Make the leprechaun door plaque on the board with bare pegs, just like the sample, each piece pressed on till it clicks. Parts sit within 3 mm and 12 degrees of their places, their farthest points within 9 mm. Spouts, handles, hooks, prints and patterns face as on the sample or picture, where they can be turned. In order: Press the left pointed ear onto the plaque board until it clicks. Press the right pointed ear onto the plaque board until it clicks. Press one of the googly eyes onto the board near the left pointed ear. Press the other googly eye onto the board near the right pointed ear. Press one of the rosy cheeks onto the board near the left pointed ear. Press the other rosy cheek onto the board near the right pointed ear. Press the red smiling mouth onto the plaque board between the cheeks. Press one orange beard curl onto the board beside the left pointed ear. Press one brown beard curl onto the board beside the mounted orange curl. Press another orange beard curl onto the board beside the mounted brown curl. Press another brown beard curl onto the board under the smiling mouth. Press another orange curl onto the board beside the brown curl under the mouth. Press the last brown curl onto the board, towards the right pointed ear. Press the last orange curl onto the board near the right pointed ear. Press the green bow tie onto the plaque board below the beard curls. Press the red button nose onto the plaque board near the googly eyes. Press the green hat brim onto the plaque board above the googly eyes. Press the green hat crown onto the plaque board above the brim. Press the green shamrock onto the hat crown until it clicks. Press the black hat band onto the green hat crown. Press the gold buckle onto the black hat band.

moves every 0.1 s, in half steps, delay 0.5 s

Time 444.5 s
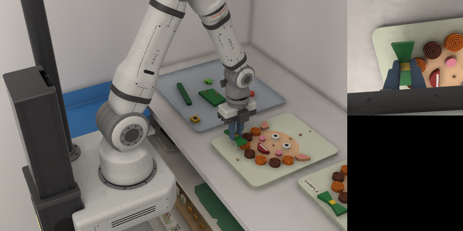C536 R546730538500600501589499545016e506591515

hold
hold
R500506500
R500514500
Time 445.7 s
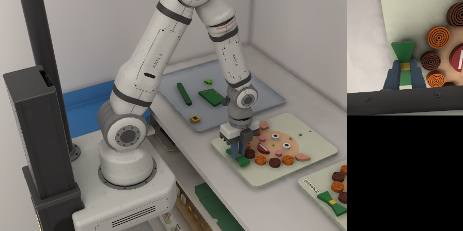C536 R547736523500600501588499548016e512593510

hold
hold
R500512500
R500504500
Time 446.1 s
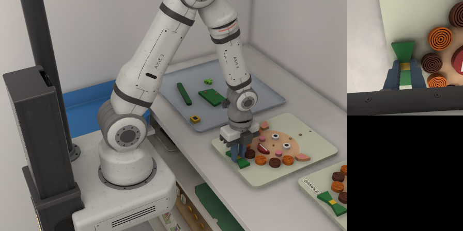C536 R547738523501600500588499548016e513594511

R500502500
hold
hold
R500502500500500500510
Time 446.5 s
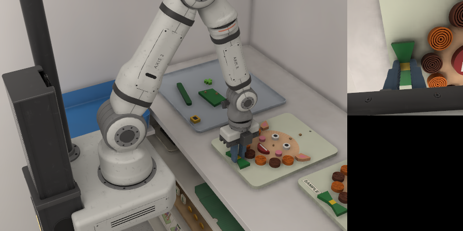C536 R547738523501600500588499548016e513594511

R500502500500500500507
hold
hold
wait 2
R500490500
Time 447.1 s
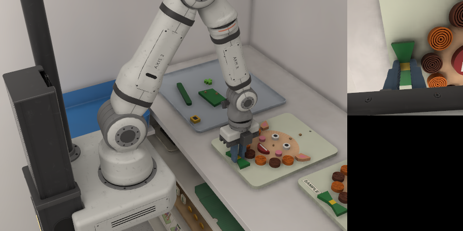C536 R547738523501600500588499548016e513594511

R500472500
R502462514500506500500
R508466541500514500500
R518476570500522500514
R524486592500528500500
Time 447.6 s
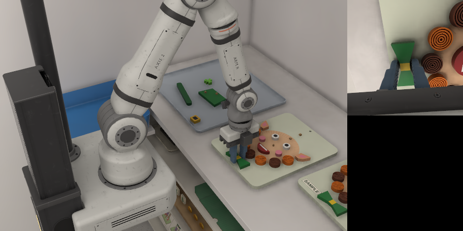C536 R547738523501600500588499548023e513594510

R525494602500534500500
R525498604500536500500
R525500604501536501500
R525500604501534501500
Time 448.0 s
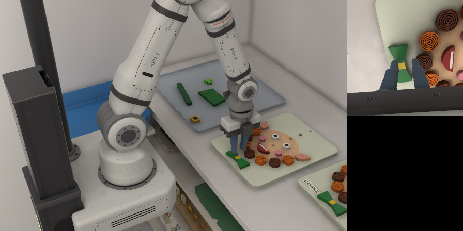C536 R549731530501600500592499540023e507591512

R525500604500534500500
R525500604501536499500
R527500603503536500500
R527500603503536500500
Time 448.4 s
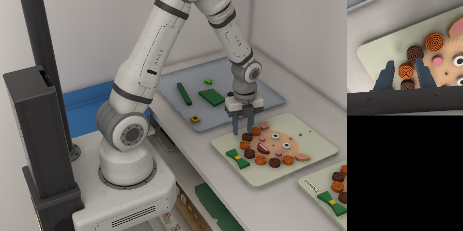C536 R554730552500600500599500516037e510595523

R527500606500534500500
R525500604500534500500
R525500604501534499500
R527500603501536499500
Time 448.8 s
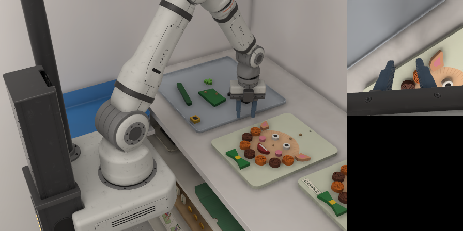C536 R559730574500600500600500490037e513602534

R524500600500536500500
R523502590500536500500
R520502572501530499500
R512504551503522500500
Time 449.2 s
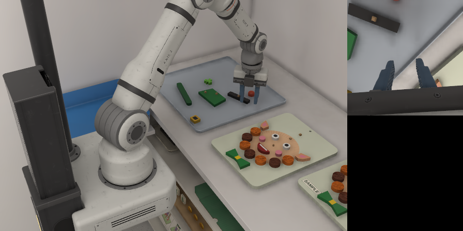C536 R564730593500600500595500469037e515608543

R506502530503512500500
R502502511
hold
R500498500500500500500
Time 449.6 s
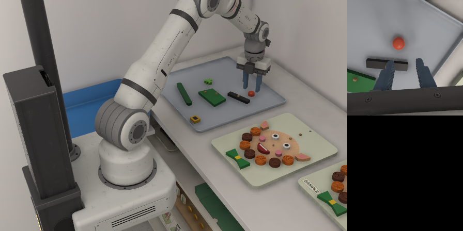C536 R569730614500600500583500444037e518622555

hold
R500500500
R499512499
R499530499
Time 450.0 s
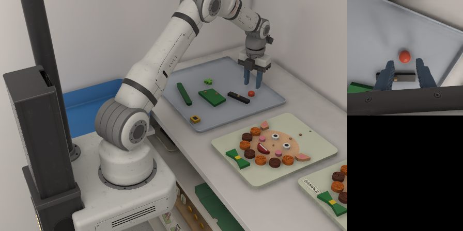C536 R570731618500600501579500439037e519624557

R499538499
R500534500
R500520500
R500512500
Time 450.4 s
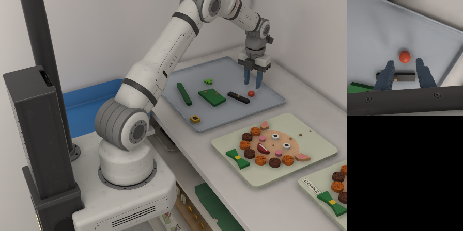C536 R570731618500600501579500439037e519625557

R500506500
hold
R500500500
R499500499500500500463
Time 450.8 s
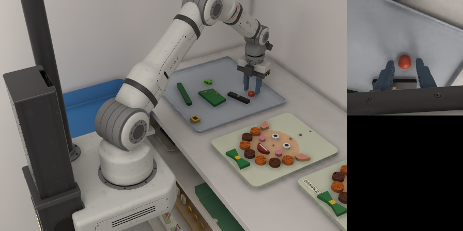C536 R570738618500600500579500439037e520628559

hold
hold
hold
hold
hold
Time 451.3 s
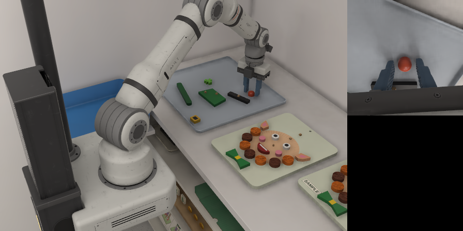C536 R570739618500600500579500439037e520629559

R500486500
R500466500
R502452485
R503456456500504500500
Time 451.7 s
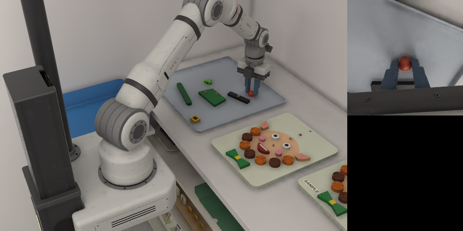C536 R570739618500600500579500439023e520629559

R506468427500508500500
R508480403500512500500
R509490389500514500500
R509496386500514500500
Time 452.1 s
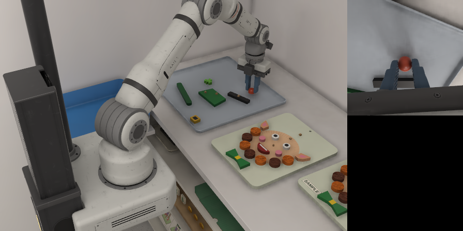C536 R570733617500600500579500439023e519625557

R509498386497514500500
R509500386497512500500
R509500386499512501500
R509500386500514500500
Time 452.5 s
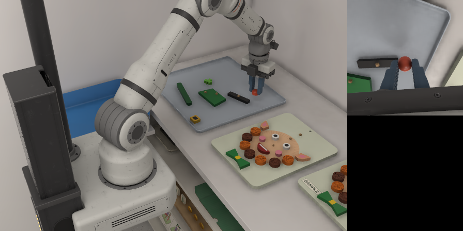C536 R571729602500600501575500434023e519617550

R509500386500514500500
R509500386500512500500
R509502391497514500500
R508506403497514500500
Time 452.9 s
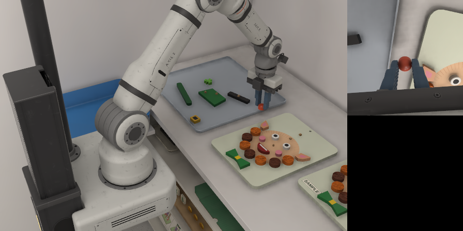C536 R574729575500600501568500427022e520607534

R506512424497512500500
R505514446500508500500
R503512470500504500500
R500506489
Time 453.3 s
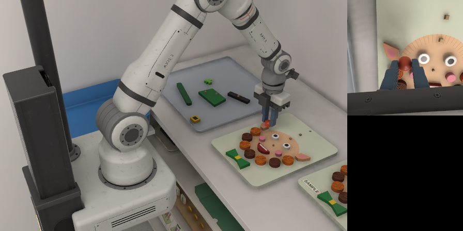C536 R576729551500600501560501420022e521602522

hold
hold
R500506500
R500512500
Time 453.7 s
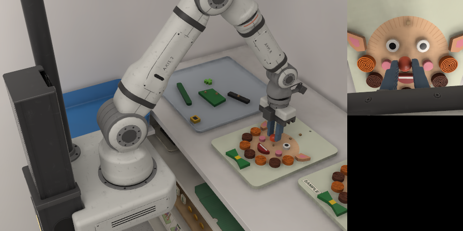C536 R577732539500600501555500417022e523601517

R500514500
R500512500
R500510500
R500510500
R500514500
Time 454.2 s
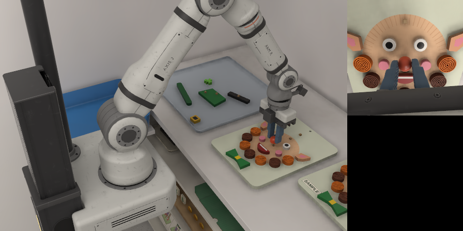C536 R577733539500600500555500417022e523602517

R500520500
R500524500
R500528500
R500530500
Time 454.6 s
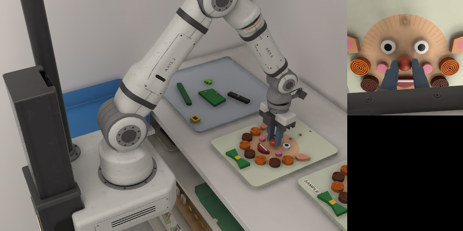C536 R577735539500600500555500417022e525603517

R500528500
R500514500
R500502500
R500500500
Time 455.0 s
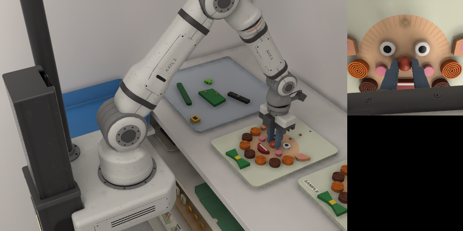C536 R577737539501600501555500417022e526604518

hold
hold
R500498500500500500510
R500498500500500500508
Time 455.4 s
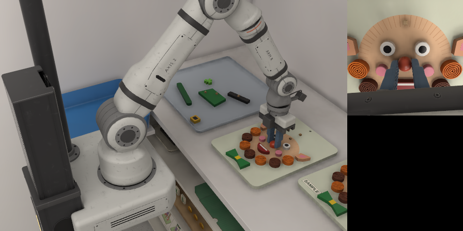C536 R577737539501600501555500417022e526604518

hold
hold
R500490500
R499474499
R488464511500496500500
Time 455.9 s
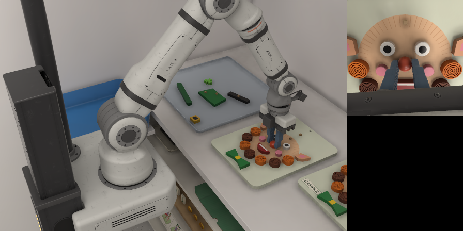C536 R577737539500600501555500417025e526604518

R473462530500488500500
R455472555500478500500
R442482570500470500500
R433492578500466500500
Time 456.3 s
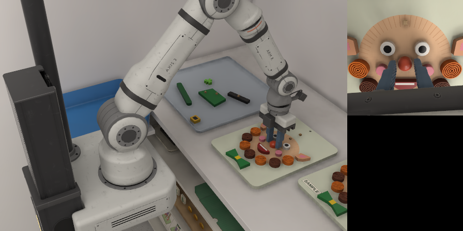C536 R577735539500600500555500417030e524603517

R430496580500466500500
R428500582500466500500
R430500580500466500500
R433500581501464501500
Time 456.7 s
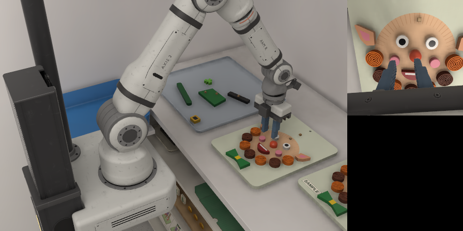C536 R570729547500600500564500423030e516599521

R431500579501464501500
R430500580501466501500
R431498582500466500500
R431498582500466500500
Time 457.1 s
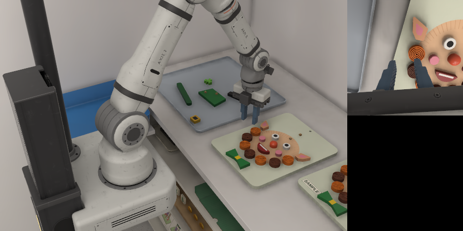C536 R556728564501600500581499441030e509597529

R430500580501466501500
R430502580501466501500
R431500579501464501500
R431500582500464500500
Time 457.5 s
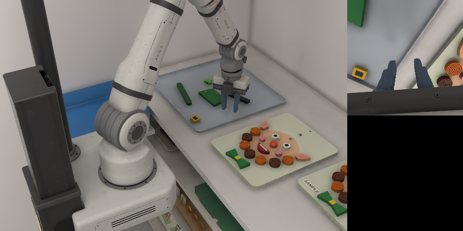C536 R543728578500600500592500461030e504598535

R430500580500466500500
R434500576501466501500
R442500570501466501500
R454500556501470501500
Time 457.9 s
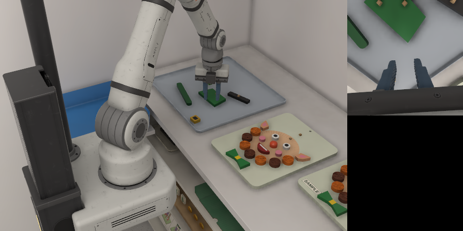C536 R527728597500600500599500488030e495600546

R464500541500478500500
R478498523500488500500
hold
R499500501501498501500
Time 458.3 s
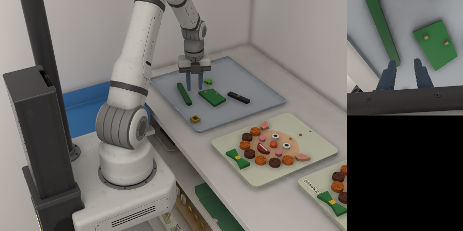C536 R514728612500600500599500510030e489603552

hold
hold
hold
R501518499
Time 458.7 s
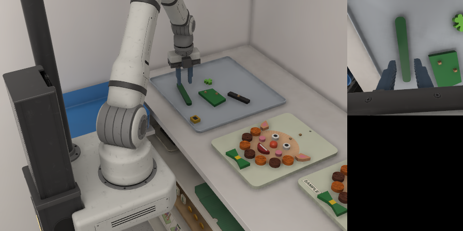C536 R506728621500600500596500526030e486606557

R500538497
R499548499
R500542500
R500532500
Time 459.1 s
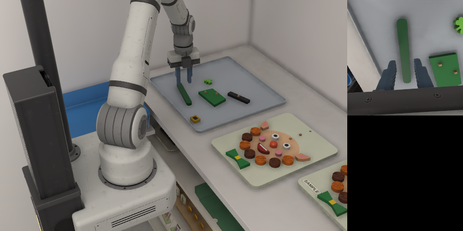C536 R506728621500600500596500527030e486606557

R500524500
R500516500
R500510500
R500504500
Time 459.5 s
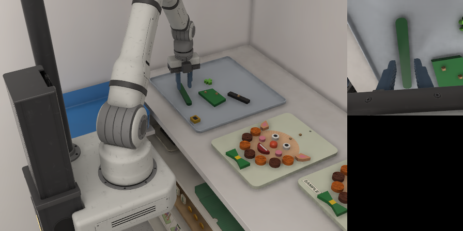C536 R506735621500600500596500527030e487610561

hold
hold
R500498500500500500470
hold
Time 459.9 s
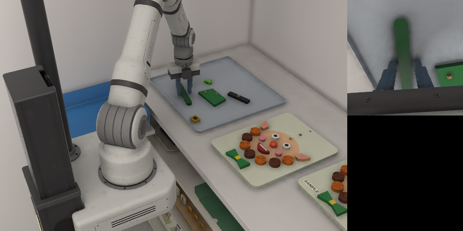C536 R506740621500600500596500527030e488612563

hold
R500500500
hold
hold
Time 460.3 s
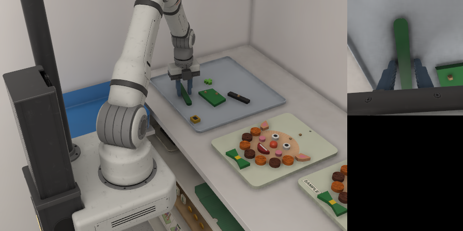C536 R506740621500600500596500527030e488612563

R500496500
R500478500
R503458497
R519448482
R540454464500498500500
R563468445500496500500
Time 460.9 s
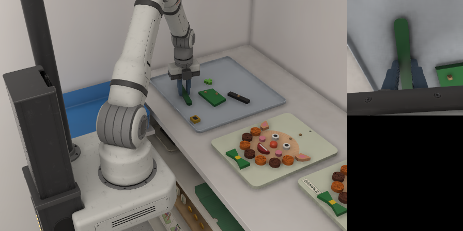C536 R506740621500600500596500527019e488612563

R577480433500494500500
R584490429499494499500
R585498427499494499500
R585500424499494499500
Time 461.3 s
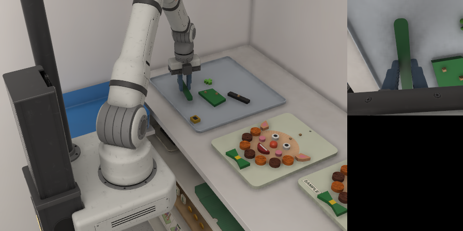C536 R509732619500600501596500527019e488606557

R585500424500494500500
R584500426500494500500
R585500427500494500500
R585500427499494499500
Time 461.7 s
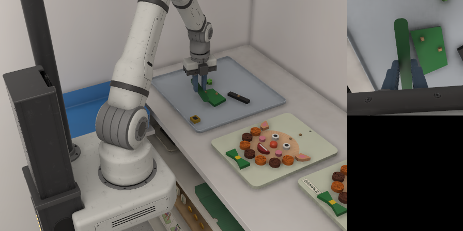C536 R522729607500600501595500531019e494603550

R585500427499494499500
R584500426499494499500
R585500424499494499500
R587498426499494499500
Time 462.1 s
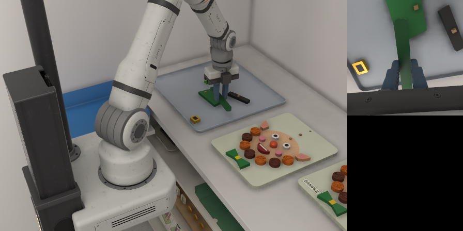C536 R540729592500600501594500535019e503601542

R585500427500494500500
R585500427500494500500
R582502427500494500500
R577504433499494499500
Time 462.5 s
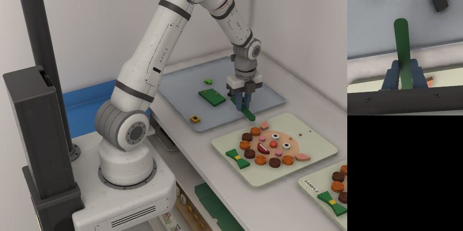C536 R560729574500600500592500540019e514602533

R566508442499494499500
R549512458
R531514474
R515510489499498499500
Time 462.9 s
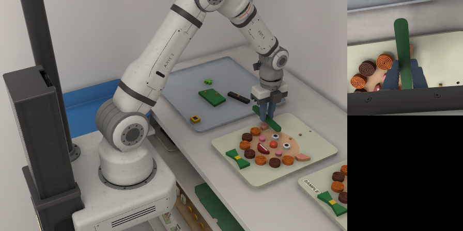C536 R576729561500600501590500543019e521604527

hold
R500498500
hold
hold
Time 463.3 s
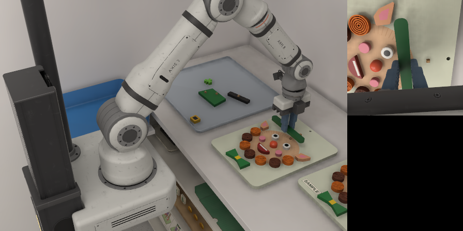C536 R590730549500600500588500547019e529608521

hold
R500512500
R500522500
R500522500503500500500
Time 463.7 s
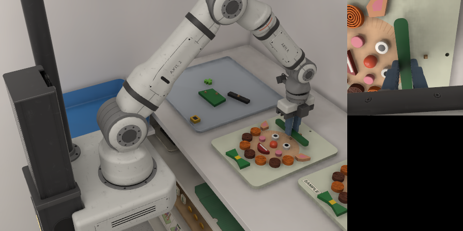C536 R592732547500600500588500548019e530609521

R499514501
R499510499
R500512500
R500516500
R500520500
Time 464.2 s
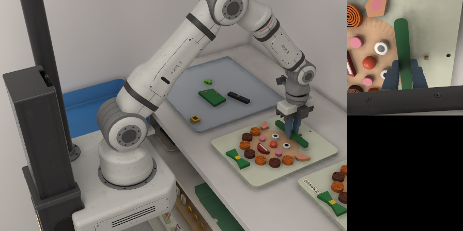C536 R592735547500600500588500548019e532611522

R499522499
R500530500
R500532500
R500530500
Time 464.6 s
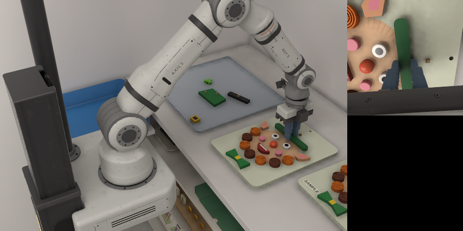C536 R592737547500600501588499548019e533612522

R499516499
R499504499
R499502499
hold
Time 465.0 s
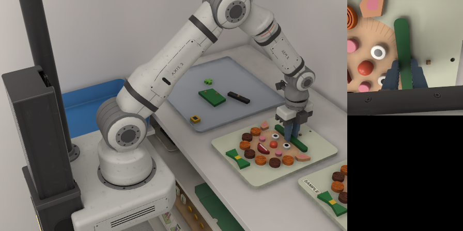C536 R592738547501600501588499548019e534613522

hold
R499502499499500501510
R499502499499500501506
hold
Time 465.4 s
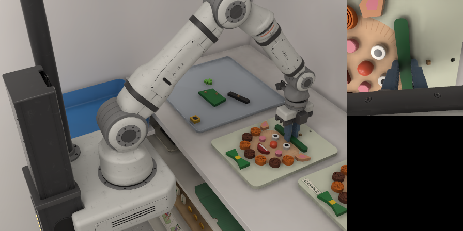C536 R592738547501600501588499548019e533612522

hold
R500488500
R500472500
R491460511500494500500
R476456530500480500500
